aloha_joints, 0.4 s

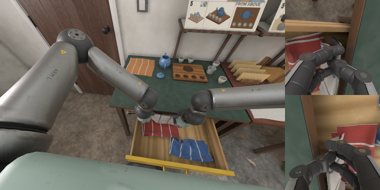R joints 94 40 -117 132 -69 -36 -1, 438 -175 780, 38 0 -93, -93 -1 -38, 0, tips 0 -3 141, 23 -3 142, 0 14 147, -23 0 143. L joints 100 8 -120 121 -69 -26 23, 439 33 780, 38 0 -93, 93 1 38, 0, tips 0 -1 141, 23 10 141, 0 -18 146, -23 -2 144. Torso joints 655. Base. Camera 130 9 1375, 62 8 -78, 13 -99 0
[1.751, 0.132, -2.097, 2.120, -1.197, -0.462, 0.395, 0.00, 0.000, -0.001, 0.141, 0.023, 0.010, 0.141, 0.000, -0.018, 0.146, -0.023, -0.002, 0.144, 1.639, 0.700, -2.034, 2.312, -1.212, -0.627, -0.023, 0.00, 0.000, -0.003, 0.141, 0.023, -0.003, 0.142, 0.000, 0.014, 0.147, -0.023, 0.000, 0.143, 0.655, 0.000, 0.000, 0.000]

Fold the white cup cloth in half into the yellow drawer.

[1.723, 0.092, -2.120, 2.155, -1.215, -0.508, 0.477, 0.00, 0.000, -0.012, 0.134, 0.023, 0.010, 0.141, 0.000, -0.007, 0.142, -0.023, 0.003, 0.141, 1.600, 0.686, -2.061, 2.351, -1.222, -0.696, 0.032, 0.00, 0.000, 0.008, 0.135, 0.023, -0.003, 0.142, 0.000, -0.002, 0.141, -0.023, -0.003, 0.141, 0.656, 0.000, 0.000, 0.000]
